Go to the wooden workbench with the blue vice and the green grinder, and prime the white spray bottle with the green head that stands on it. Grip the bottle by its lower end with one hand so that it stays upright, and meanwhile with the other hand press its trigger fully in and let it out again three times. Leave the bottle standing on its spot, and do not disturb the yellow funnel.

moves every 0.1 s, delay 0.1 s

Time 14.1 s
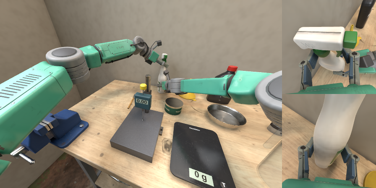C530 R535574410486541590599500515058e571523285 L533537412580553528532501405050e435518332

L502498495499501500490
L501498495500501500490
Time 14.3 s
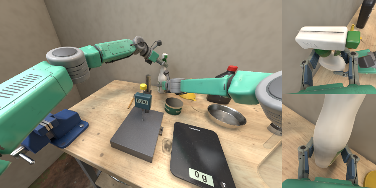C530 R535574410486541590599500515058e571523285 L534537412580553528532501405050e435518332

L501498495499501499490
hold
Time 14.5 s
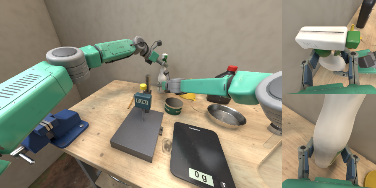C530 R535574410486541590599500515058e571523285 L534537411580553528532501405050e435518332

L501498495499501500500
hold
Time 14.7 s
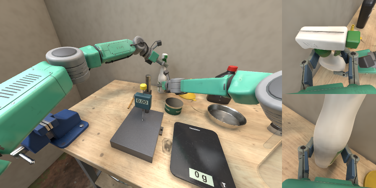C530 R535574410486541590599500515058e571523285 L534537411580553528532501405050e435518332

hold
hold
hold
L501498495499501500534
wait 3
